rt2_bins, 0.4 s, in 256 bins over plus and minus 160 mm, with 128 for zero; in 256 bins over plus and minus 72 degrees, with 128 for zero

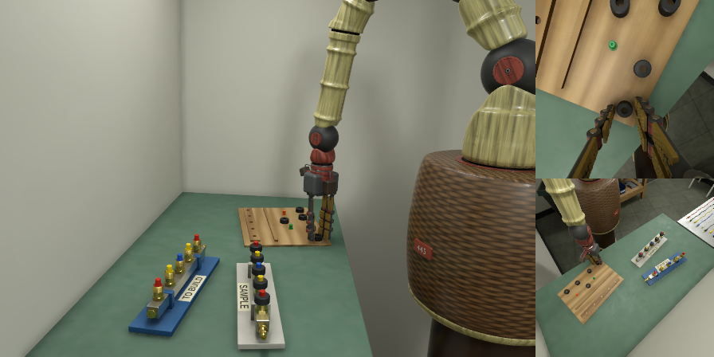R 288 -373 871, 0 0 -100, -95 -31 0, 37. Base. Camera 771 769 1333, -27 -93 -24, -96 27 3

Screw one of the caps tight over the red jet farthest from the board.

0 128 128 128 128 128 128 212 128 128 128
